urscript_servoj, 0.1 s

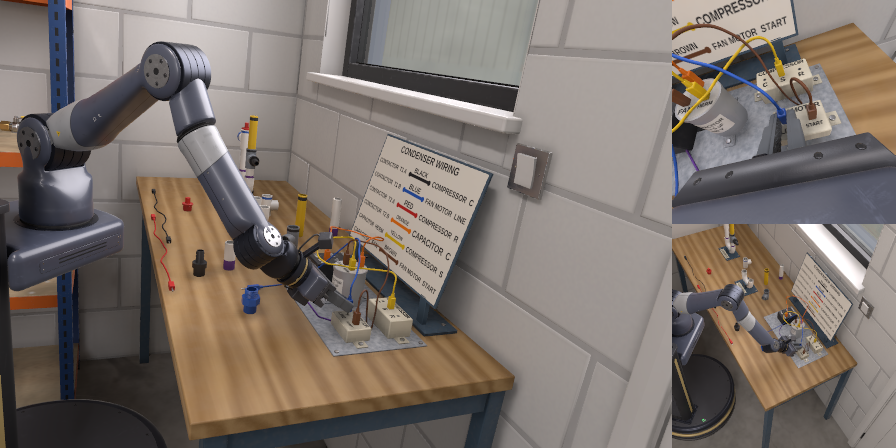R joints 95 65 73 93 38 -127, 139 -651 57, 57 -60 -57, -72 -69 0, 11. Torso joints 500. Base. Camera -786 -927 517, 90 31 -30, 36 -93 12
servoj([1.6612, 1.1394, 1.2759, 1.6227, 0.6685, -2.2136])
rq_move(230)
set_torso([0.500])
set_base([0.000, 0.000, 0.0000])

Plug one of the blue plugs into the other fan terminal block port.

servoj([1.6604, 1.1571, 1.2673, 1.6290, 0.6651, -2.2230])
rq_move(255)
set_base([0.000, 0.000, -0.0003])
